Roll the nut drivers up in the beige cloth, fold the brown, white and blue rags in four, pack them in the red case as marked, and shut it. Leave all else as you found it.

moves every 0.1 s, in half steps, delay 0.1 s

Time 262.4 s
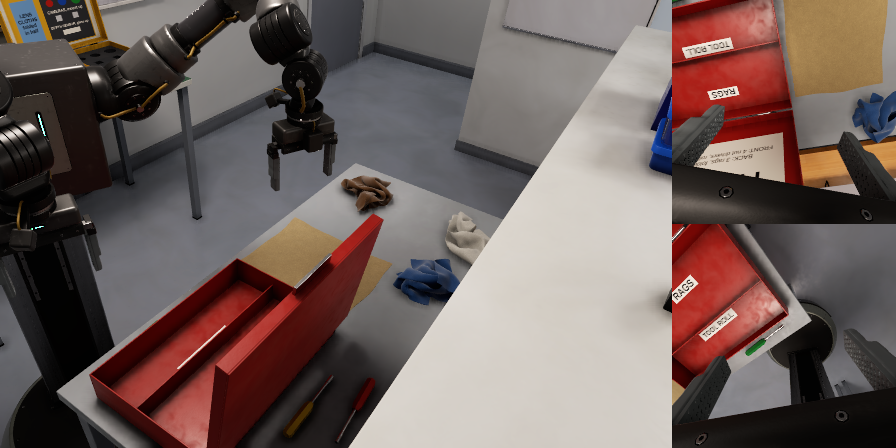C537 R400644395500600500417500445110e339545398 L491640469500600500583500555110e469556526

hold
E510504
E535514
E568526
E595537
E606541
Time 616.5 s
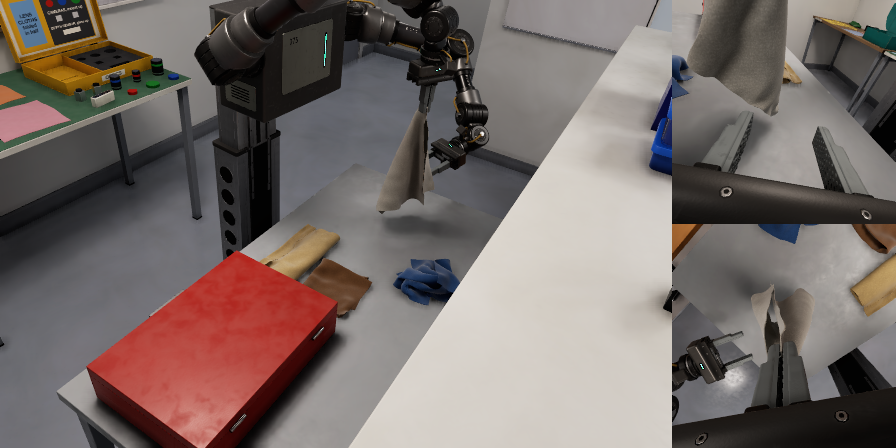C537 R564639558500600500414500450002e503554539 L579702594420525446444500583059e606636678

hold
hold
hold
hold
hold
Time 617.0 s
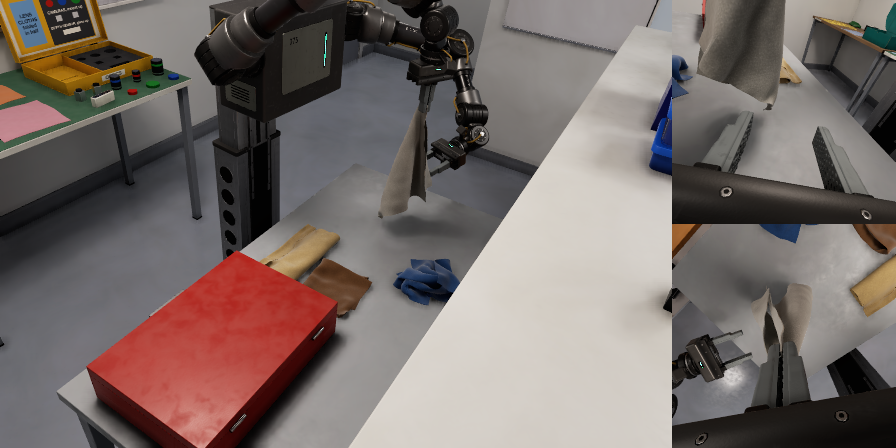C537 R564639558500600500414500448002e502554539 L579702594420525446444500583059e606636678

hold
hold
hold
hold
hold
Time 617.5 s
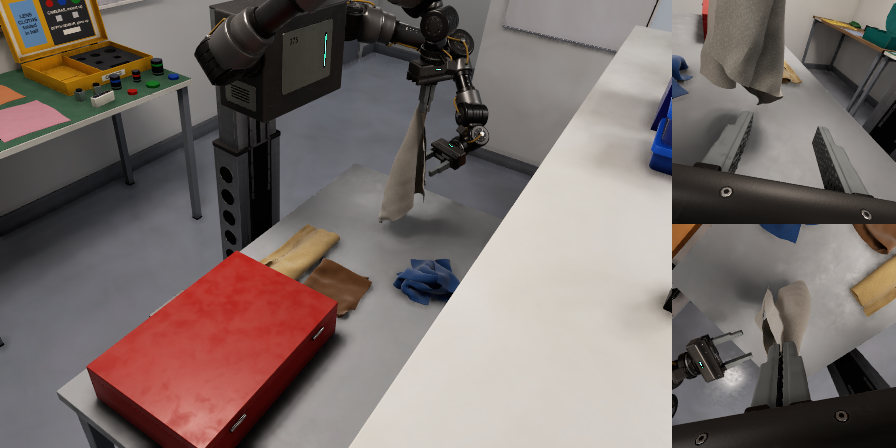C537 R564639558500600500414500449002e502554539 L579702594420525446444500583059e606636678

hold
hold
hold
hold
hold
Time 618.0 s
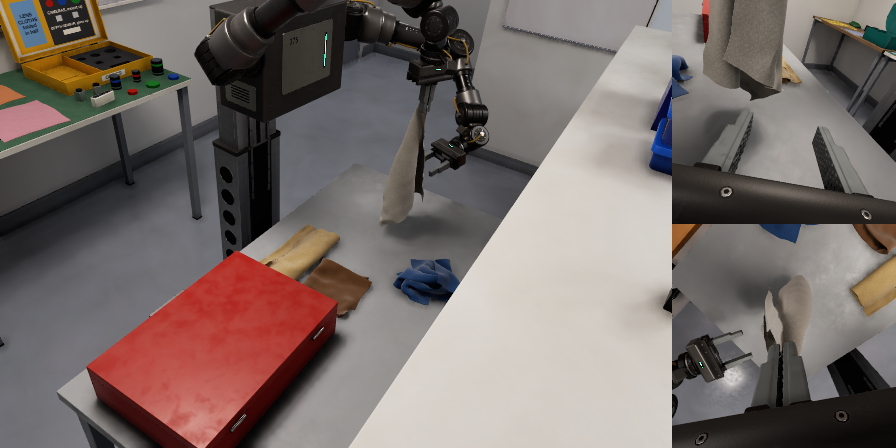C537 R564639558500600500414500449002e502554539 L579702594420525446444500583059e606636678

hold
hold
hold
hold
hold
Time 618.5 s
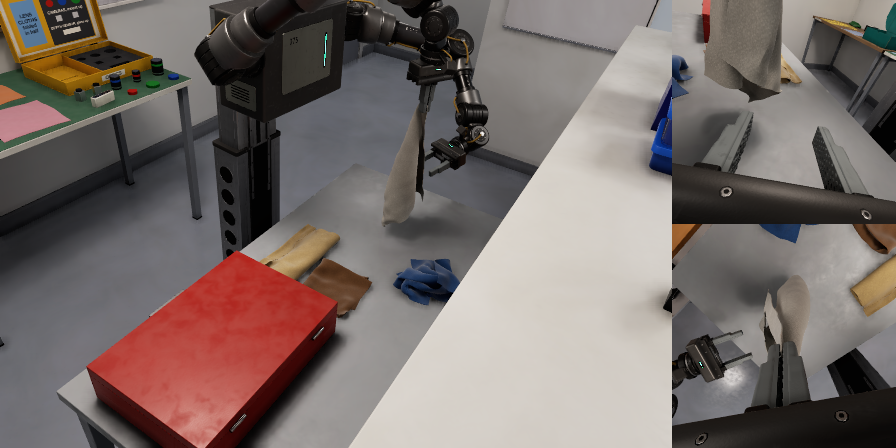C537 R564639558500600500414500449002e502554539 L579702594420525446444500583059e606636678

hold
hold
hold
hold
hold
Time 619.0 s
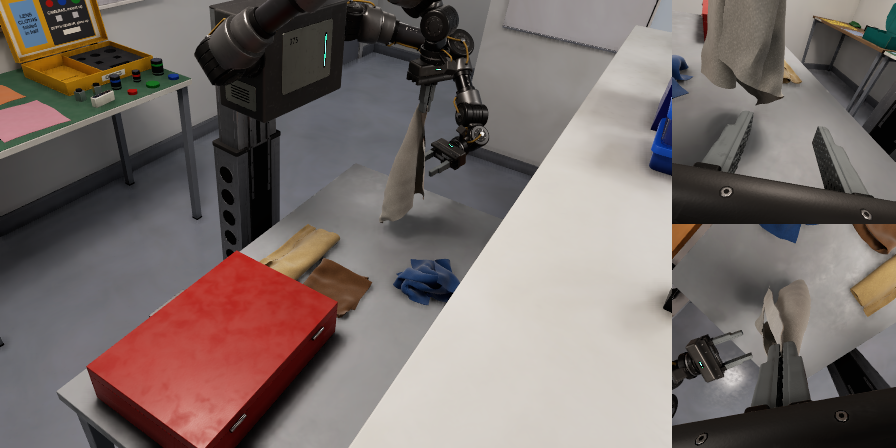C537 R564639558500600500414500449002e503554539 L579702594420525446444500583059e606636678

hold
hold
hold
hold
hold
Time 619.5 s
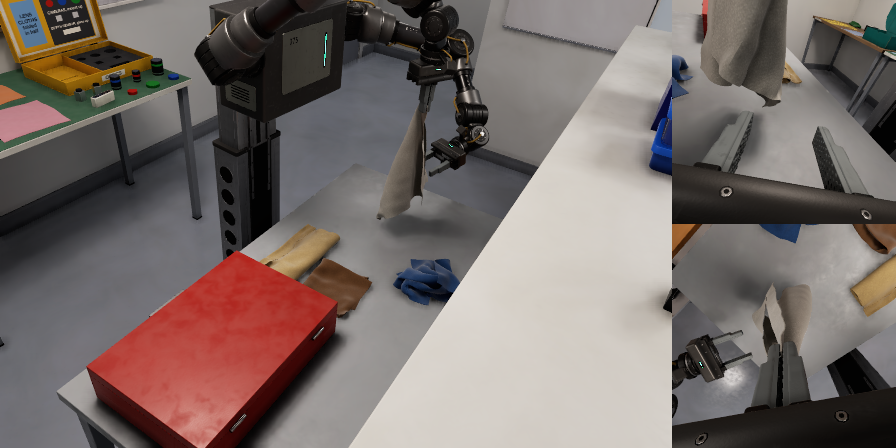C537 R564639558500600500414500449002e503554539 L579702594420525446444500583059e606636678

hold
hold
hold
hold
hold
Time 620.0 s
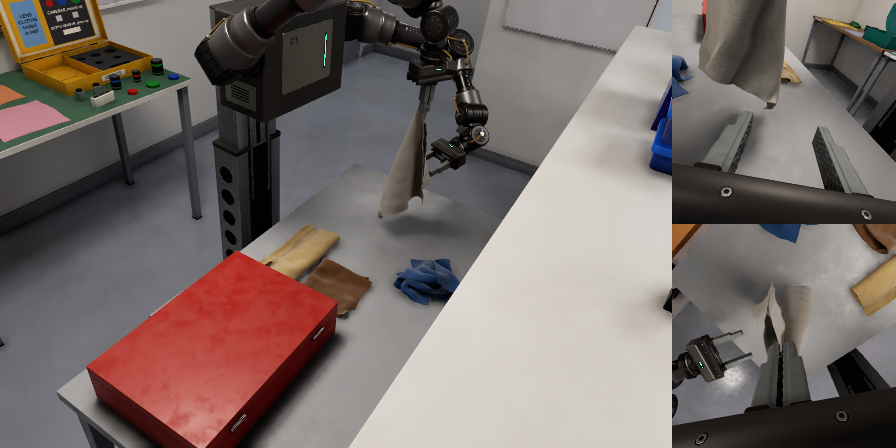C537 R564639558500600500414500449002e503554539 L579702594420525446444500583059e606636678

hold
hold
hold
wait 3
R497500500500510500500 L499500498500494500500
R496500501500520500500 L499498498500490500500
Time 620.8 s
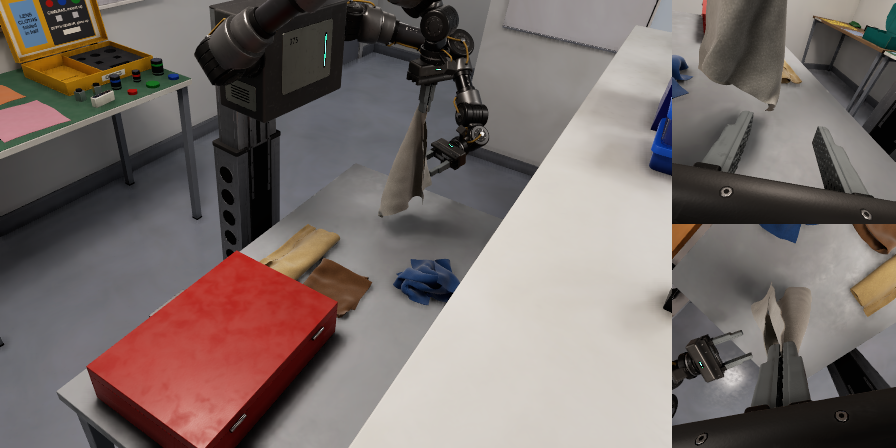C537 R564639558500600500414500449002e503554539 L579702594420525446444500583059e606636678

R492498503500524500500 L499498498500486500500
R492496503500524500500 L497496500500486500500
R491498504500524500500 L496498501498486501500
R490498503500524500500 L496496498498488501500
R488498504501524502500 L496498498498488501500
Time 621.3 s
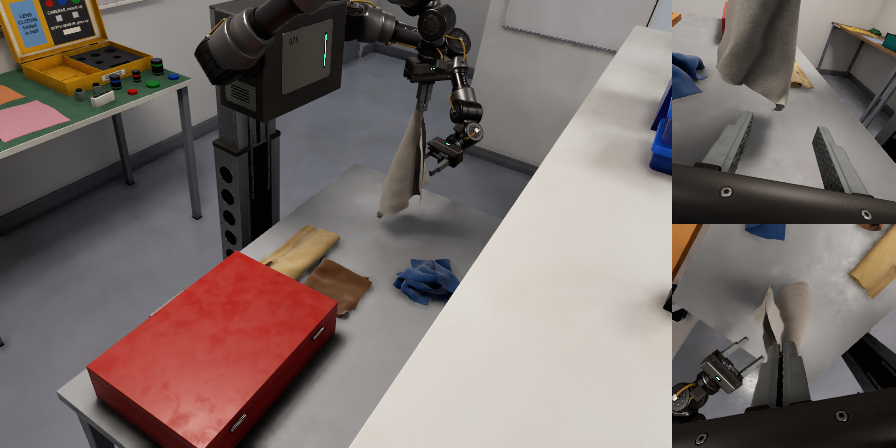C537 R562639559500600500405500468002e502554537 L578702593427524437435500576059e604637684

R489498506501524502500 L496498498500486500500
R489498506500526500500 L494498499501486502500
R488498507500526500500 L496496498500486500500
R486498505500524500500 L496498498498486501500
R487498502500524500500 L496498498498486501500
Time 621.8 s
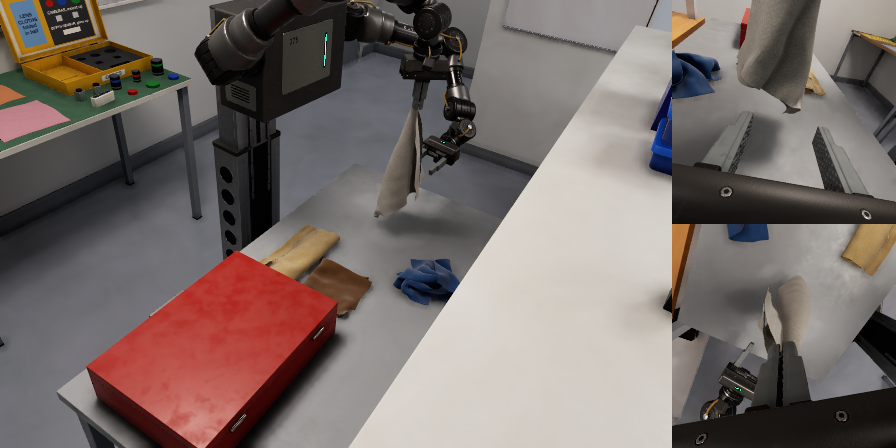C537 R560638561500600500401500490002e502555535 L577701593434524428426500568059e603638690

R488496504500524500500 L498498497498486501500
R489498506500526500500 L496498495500488500500
R489498506500526500500 L496500495500488500500
R489498506500528500500 L496500495500486500500
R488498504500528500500 L497500492498486501500
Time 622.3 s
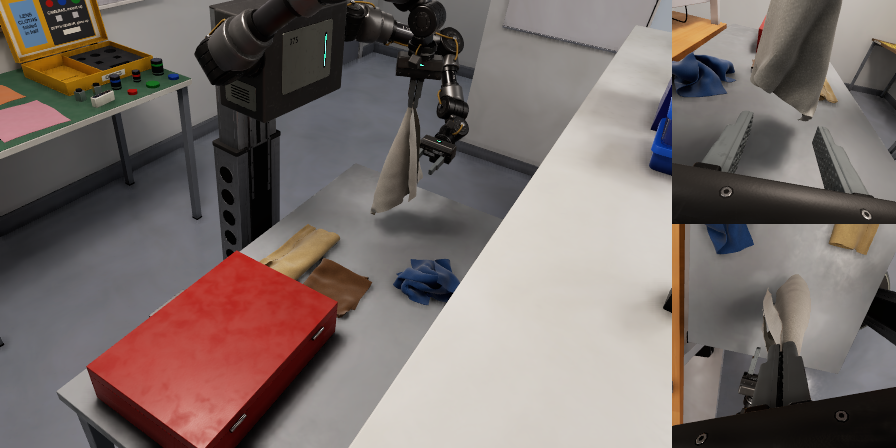C537 R557638562500600500400500510002e501555533 L576701592442523422420500560059e601640695

R488500504500528500500 L496498491498488501500
R488500504500528500500 L494500489500488500500
R488500507500528500500 L493500488500488500500
R486498505500528500500 L492500489498486501500
R486498505500526500500 L492500489498486501500
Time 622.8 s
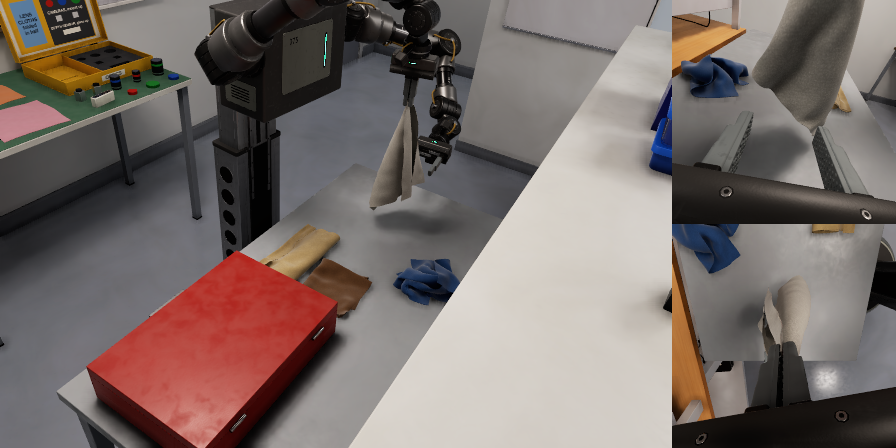C537 R554638563500600500407500537002e500556530 L575701589452522415413500549059e600642698

R489498506500528500500 L494498489500488500500
R489500506500528500500 L493500488500488500500
R490500503500528500500 L496500488500488500500
R492498503500528500500 L496500491498486501500
R494498502500528500500e494494499 L497500492498486501500
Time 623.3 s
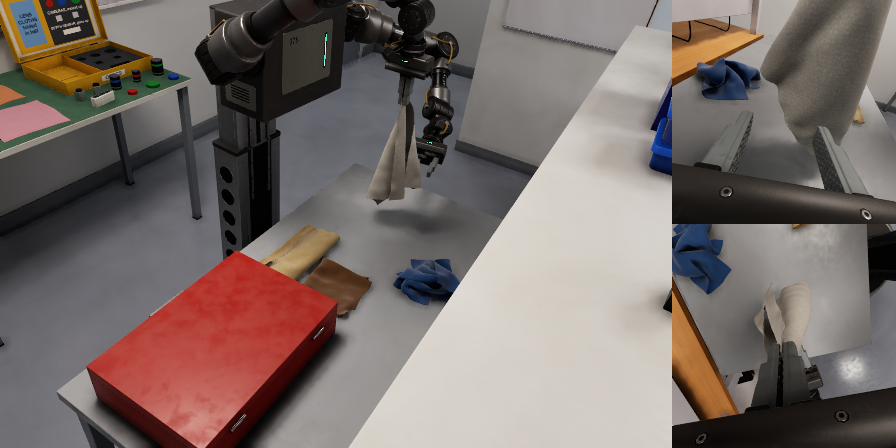C537 R551637564500600500419500558002e500556528 L574701586462522410408500539059e598644699

R495500504500526500500e491488504 L498500494500488500500
R497500502500516500500
hold
hold
hold
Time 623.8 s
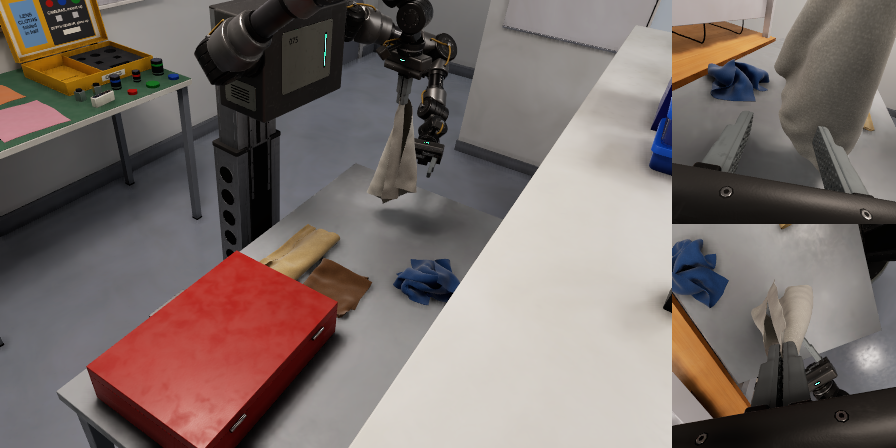C537 R550637565500600500428500569002e499555529 L573701585468521408406500533059e598646700

hold
hold
hold
hold
hold
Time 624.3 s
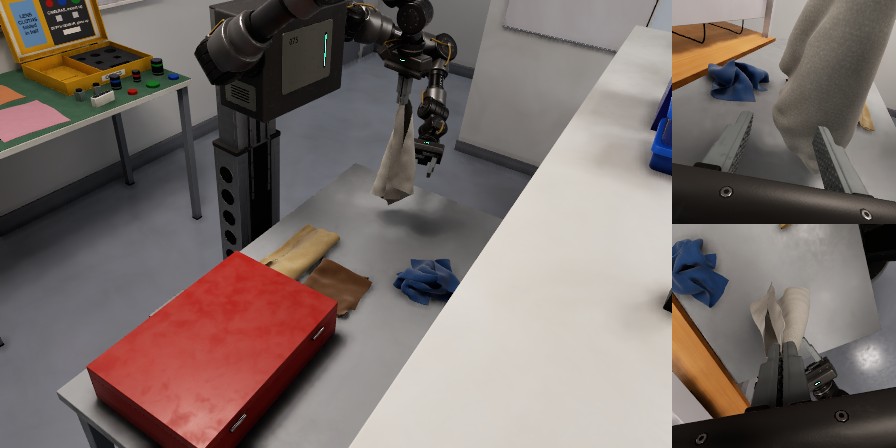C537 R550637565500600500428500569002e499555529 L573701585468521408406500533059e598646700

hold
hold
hold
hold
hold
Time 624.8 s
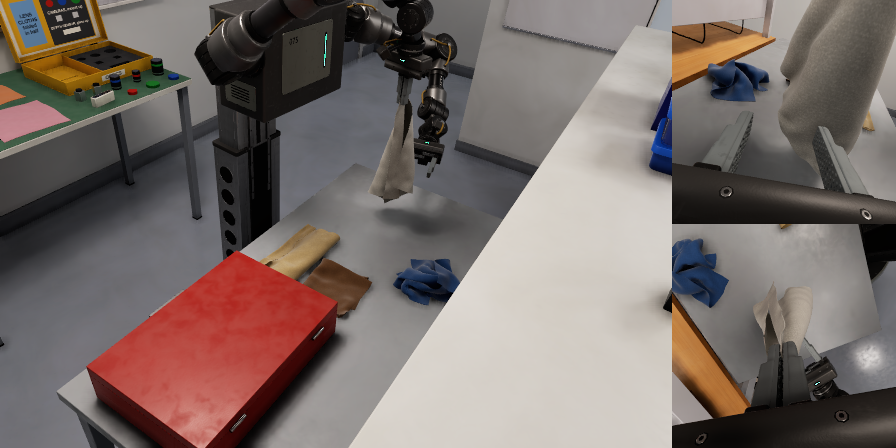C537 R550637565500600500428500569002e499555529 L573701585468521408406500533059e598646700

hold
hold
hold
hold
hold
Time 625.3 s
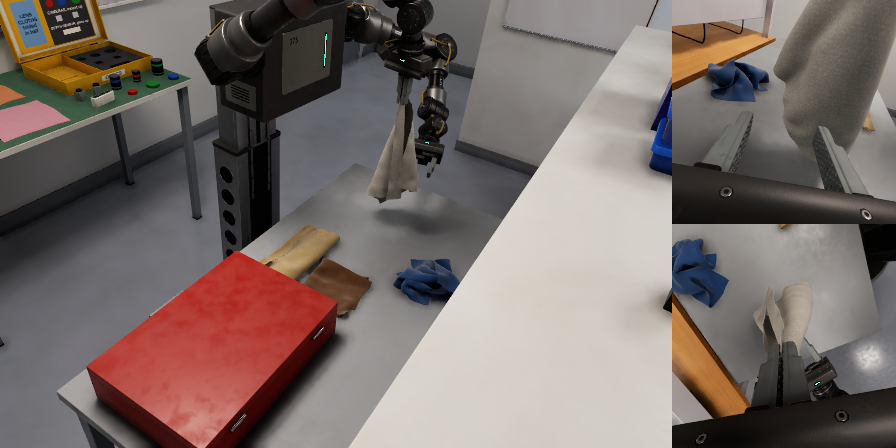C537 R550637565500600500428500569002e499555529 L573701585468521408406500533059e598646700

hold
hold
hold
hold
hold
